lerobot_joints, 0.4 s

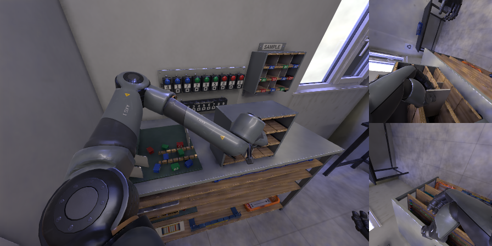R joints 28 73 -55 104 3 -18 -124, 676 -268 76, 86 49 11, 24 -20 -95, 40, tips 17 19 123, 26 75 125, 6 75 125, -15 75 121. L joints 99 74 -102 129 43 -59 46, 588 140 176, 35 43 -83, -78 62 0, 0, tips 16 -41 124, 24 -56 125, 6 -55 124, -14 -43 56. Torso joints 623. Base. Head 44 33. Camera 115 62 548, 61 58 -54, 69 -72 0
{"right_j1.pos": 27.6, "right_j2.pos": 73.3, "right_j3.pos": -54.8, "right_j4.pos": 103.7, "right_j5.pos": 2.7, "right_j6.pos": -17.6, "right_j7.pos": -124.4, "right_grip.pos": 41, "right_thumb_x.pos": 16.9, "right_thumb_y.pos": 18.8, "right_thumb_z.pos": 123.3, "right_index_x.pos": 26.0, "right_index_y.pos": 74.6, "right_index_z.pos": 125.0, "right_middle_x.pos": 5.6, "right_middle_y.pos": 75.1, "right_middle_z.pos": 124.6, "right_ring_x.pos": -15.1, "right_ring_y.pos": 75.2, "right_ring_z.pos": 121.0, "left_j1.pos": 99.4, "left_j2.pos": 73.9, "left_j3.pos": -102.0, "left_j4.pos": 128.8, "left_j5.pos": 43.4, "left_j6.pos": -58.9, "left_j7.pos": 45.7, "left_grip.pos": 0, "left_thumb_x.pos": 16.3, "left_thumb_y.pos": -40.9, "left_thumb_z.pos": 123.8, "left_index_x.pos": 24.3, "left_index_y.pos": -56.5, "left_index_z.pos": 124.8, "left_middle_x.pos": 5.6, "left_middle_y.pos": -55.3, "left_middle_z.pos": 124.4, "left_ring_x.pos": -13.5, "left_ring_y.pos": -42.5, "left_ring_z.pos": 56.4, "t1.pos": 623.1, "forward.pos": 0.0, "left.pos": 0.0, "turn_left.pos": 0.0, "pan.pos": 43.7, "tilt.pos": 32.9}

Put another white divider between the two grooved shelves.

{"right_j1.pos": 27.6, "right_j2.pos": 73.3, "right_j3.pos": -54.8, "right_j4.pos": 103.6, "right_j5.pos": 2.7, "right_j6.pos": -17.6, "right_j7.pos": -124.4, "right_grip.pos": 41, "right_thumb_x.pos": 17.3, "right_thumb_y.pos": 19.5, "right_thumb_z.pos": 123.9, "right_index_x.pos": 25.9, "right_index_y.pos": 74.5, "right_index_z.pos": 125.2, "right_middle_x.pos": 5.6, "right_middle_y.pos": 74.7, "right_middle_z.pos": 124.6, "right_ring_x.pos": -14.8, "right_ring_y.pos": 74.9, "right_ring_z.pos": 121.1, "left_j1.pos": 98.7, "left_j2.pos": 75.0, "left_j3.pos": -102.1, "left_j4.pos": 127.7, "left_j5.pos": 42.9, "left_j6.pos": -57.5, "left_j7.pos": 44.1, "left_grip.pos": 0, "left_thumb_x.pos": 16.4, "left_thumb_y.pos": -39.5, "left_thumb_z.pos": 123.9, "left_index_x.pos": 24.3, "left_index_y.pos": -57.5, "left_index_z.pos": 124.9, "left_middle_x.pos": 5.6, "left_middle_y.pos": -56.4, "left_middle_z.pos": 124.5, "left_ring_x.pos": -13.3, "left_ring_y.pos": -42.2, "left_ring_z.pos": 57.1, "t1.pos": 623.1, "forward.pos": 0.0, "left.pos": 0.0, "turn_left.pos": 0.0, "pan.pos": 43.7, "tilt.pos": 32.9}
